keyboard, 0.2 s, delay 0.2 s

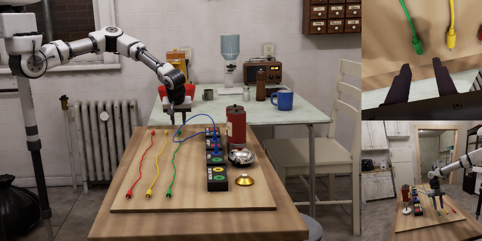R -28 428 1552, 2 86 50, -100 0 5, 34. Camera 496, -1 26 96, 100 4 0

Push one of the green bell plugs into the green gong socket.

> d1 f14 x7
